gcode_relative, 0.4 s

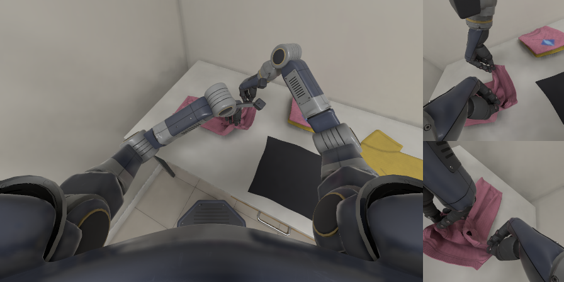R 577 -168 934, -10 -17 -98, 55 81 -20, 0, tips 15 39 126, 22 52 126, 5 54 126, -12 47 122, -28 49 109. L 464 -109 933, -11 -21 -97, -97 25 6, 0, tips 13 -42 125, 22 -51 126, 4 -52 125, -13 -47 122, -27 -49 109. Base. Head 0 60. Camera 101 -1 1409, 50 0 -87, 0 -100 0

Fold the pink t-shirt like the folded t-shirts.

T1 G91 G1 X8.5 Y16.1 Z18.3 A-1.3 B0.5 C0.0 S0.0
T2 G91 G1 X8.3 Y16.5 Z19.1 A-1.7 B1.3 C0.0 S0.0
